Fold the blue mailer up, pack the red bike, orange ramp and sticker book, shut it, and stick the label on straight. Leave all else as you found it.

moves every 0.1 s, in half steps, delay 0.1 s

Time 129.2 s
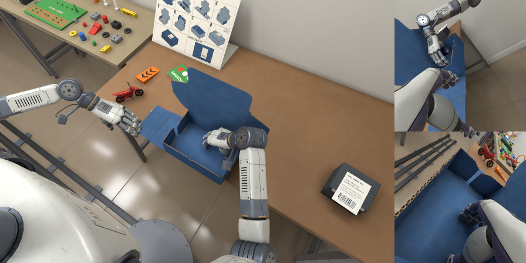C559 R506699341500600502419499558070t515504624i521589625m504589625r488590621l472591608e525669251 L417684357519598495407519532096t515512623i521394624m504394625r488394621l472395602e316629336

L469536501
hold
L499506504
Rm498515501
Rt501498501
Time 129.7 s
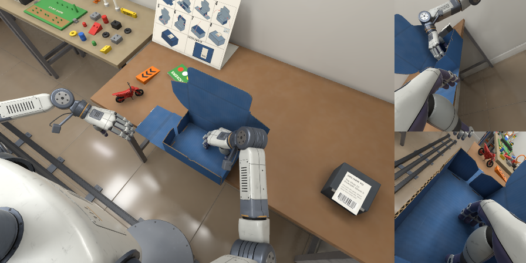C559 R506699341500600502419499558070t515504624i521589625m504589625r488590621l472591608e525669251 L410691356523597494407524528096t515512623i521394624m504394625r488394621l472395602e311627330

L503502505498500500500
L503504505t500497501i500505502m500503500r500504500l500503502
Rt501497500m499511501 L510522500497496493500t500489502i500517502m500512500r500513500l501509505
Rt500503500i500497500m500502500 L520546494495492487500t500489501
Rt500510500i500493500m500497500 L525576489493486478500t500487500m500512500r500512500l501508504
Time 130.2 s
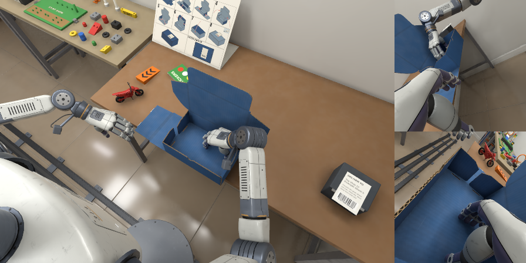C559 R506699341501600501419500558070t515505625i521589625m504590625r488590621l472591608e525669251 L411693356526596493407527526088t515506625i521405626m504401625r488402622l472400605e312629329

Rt501518499i500490500m500495500 L523598489493482470500t500494501i500499500m500501500r500504500l500505502
Rt500517499i500492500 L516610491493480466500t500499500i500500499m500502500r500503500l500502501
Rt500514500i500493501 L512614494495478466500t500491500i500504500m500502500l500503501
Rt500510500i500495501m500497501 L524588512496480470500t501475498i500513500m500508500e560594436
Rt500506500i500497501m500498501 L540552532497486477500t500501499i500499500m500502500l500501500e561570477
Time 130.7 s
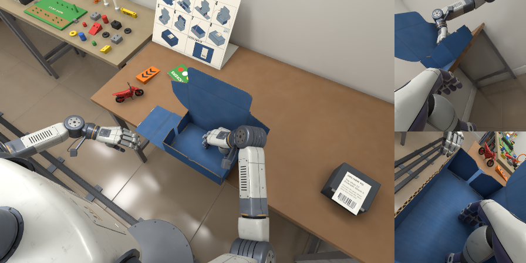C559 R506699341501600501419500558067t515507625i521588625m504589625r488590621l472591608e525669251 L416717353551586494415551510068t515494625i521412626m504408625r488409621l473407608e319655310

Rt500504500i500498500m500499500 L539496537503494486500t500507500i500496500m500501500l499500500e533530508
Rt500502500i500499500 L524452528508502494500t499513500l500501500e500496516
Rm500500501 L509422514513508497500l500500501e475470521
Rt500501500 L506416512515514499500r499500500l499498500
Ri500500501 L509428512515522499500r499500500
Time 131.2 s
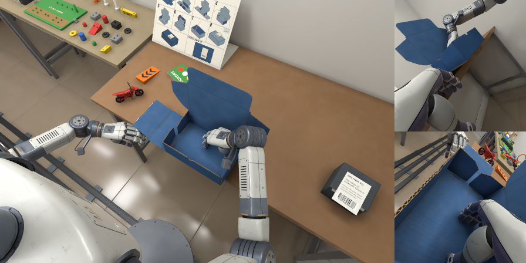C559 R506699341500600501419500558067t515506624i521588625m504588625r488590621l472591608e525669251 L422710359559581499420559513070t515495625i521411626m504411625r488410621l473409608e325661309

Rt500500501m500501500 L515446516516530500500l500501501
Ri500501500 L519460517518534500500l500501501
Rm500501500 L521466517518538500500
Rt500499500 L529462519518538502500
L540454521516534504500
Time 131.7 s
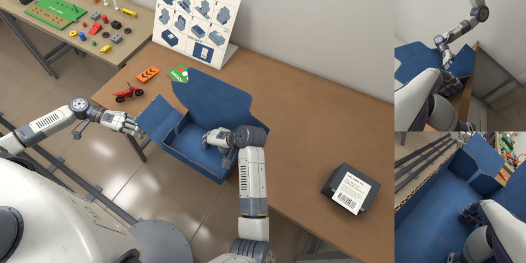C559 R506699341501600501419500558067t515506625i521588625m504588625r488590621l472591608e525669251 L425697362559581495428555542070t515495625i521411626m504411625r487411622l472409608e325657320

L558444525513528507500
L570440526508522510500
L579440524506514510500
L581442521504508509500
L585446515505502507500
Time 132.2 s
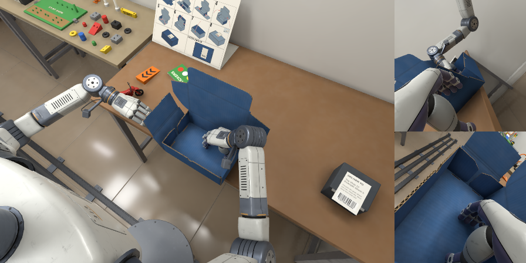C559 R506699341501600501419500558067t515506625i521588625m504588625r488590621l472591608e525669251 L440684367552585492435546560069t515495625i521411626m504411625r487410622l472408608e336656337

L588450512505498507500
L588462501505496505500m499498500
L587472495507492504500
L585488487508492502500e550506522
L580502481508494502500
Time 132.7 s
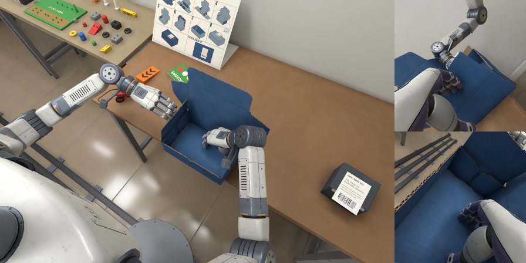C559 R506699341501600501419500558067t515506625i521588625m504589625r488590621l472591608e525669251 L460674367548588498431539560069t515495625i521411626m504411625r487410622l472408608e352657348

L574516480508498500500
L568528481509498498500i500495499m501500500
L548534488509498498500i500495499
L527534498506498499500i500496499
L511526505i500497500m500501500
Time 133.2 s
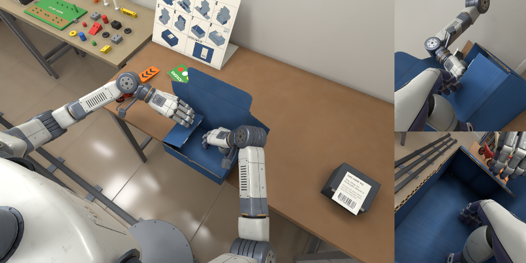C559 R506699341501600501419500558067t515506625i521588625m504589625r488590621l472591608e525669251 L474677363549587505430536562070t515495625i521411625m504410625r487410622l472408608e362660349

L505514505502500500500
hold
Li501501500
hold
L503508503t500496500i500506501m500505500r500505500l500507501
L506518501503498505500i500507501
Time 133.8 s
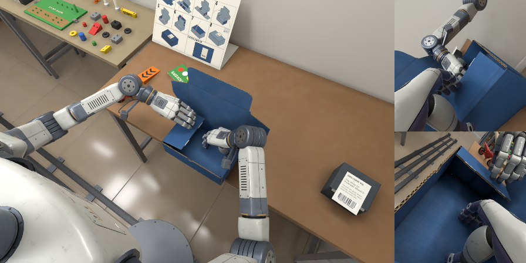C559 R506699341501600501419500558067t515506625i521588625m504589625r488590621l472591608e525669251 L475679363549587506430535562071t515495625i521408625m504411625r487410622l472409608e363661349

L508526500505496507500t500496500m500505500r500505500l500507500
L509530498506496510500t500496500i500504500m500505500r500505500l500505500
L509530498504498509500t500496500i500503500m500505500r500505500l500505500
L506530499502498509500t500496500i500504500m500505500r500505500l500506500
L506530501501498506500t500496500i500504500m500505500r500505500l500505500
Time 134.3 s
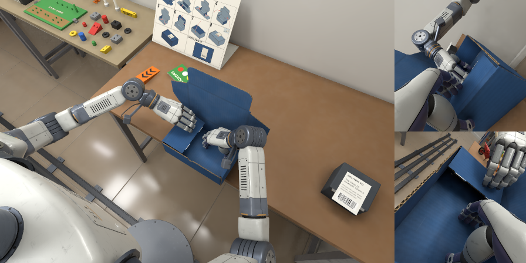C559 R506699341501600501419500558067t515506625i521588625m504589625r488590621l472591608e525669251 L475685362544589510427529561057t515489625i521414626m504419626r487419622l473420609e364662348

L504530501501498506500t500501500i500499500m500505500r500505500l500505500
L504530501501498506500t500497500i500501500m500501500r500503500l500499500
L502530502501498506500t501493500i500503500m500501500
L499528506501498506500
L499528506500498508500t501492499i500504499m500503499r500501500l500501500
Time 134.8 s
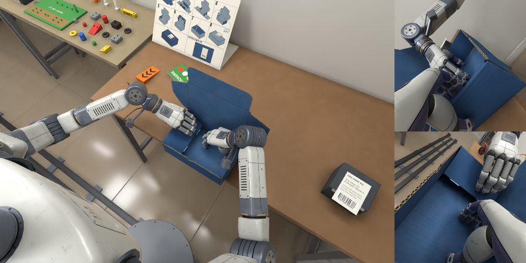C559 R506699341501600501419500558067t515506625i521588625m504589625r488590621l472591608e525669251 L475691362539591512424525560051t515486625i521418626m504422626r487424622l473422609e364663347

L497528505t501493499i500504500m500504499r500503500l500502500
L497526505499498506500t500494499i500504500m500505499l500503500
L494524507499498506500t500494500i500504500m500505500r500503500l500503500
L496522507500498508500t501493500i500505500m500505500r500503500l500503500
L494520507t501493500i500505500m500505500r500503500l500503500
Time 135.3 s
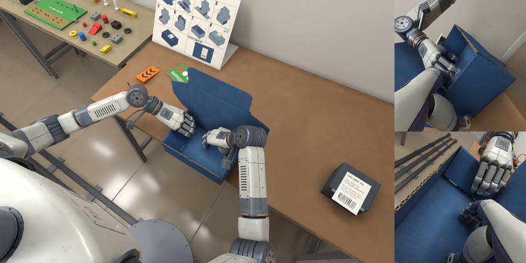C559 R506699341501600501419500558067t515506625i521588625m504589625r488590621l472591608e525669251 L474695363535593512422522559040t515479624i520423625m504427625r487427622l473425609e364663347

L494516507501500506500t501492499i500506500m500506500r500504500l500503500
L494512509499500506500t501491498i500506499m501507499r500504500l500504500
L494510509499498506500t500491498i500507499m501508499r500504500l500504500
L494510509499498506500t500491498i500507499m501508499r500504500l500504500
Lt501491498i500507499m500509498r500503499
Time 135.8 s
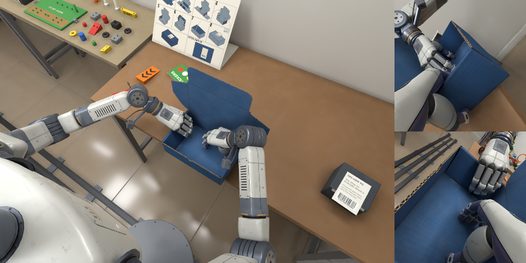C559 R506699341501600501419500558067t515506625i521588625m504589625r488590621l472591608e525669251 L472697364532594513421518559026t515471623i520429625m504431625r487432622l473431609e364663348

L494508509501500504500t501491498i500508498m500510497r501504499
L494510509501498504500t501490497i500508498m500510497
L494508509501498504500t501490497i500509498
L494506509t501489497m501510497
L494504509t502488497i500510498m501511497
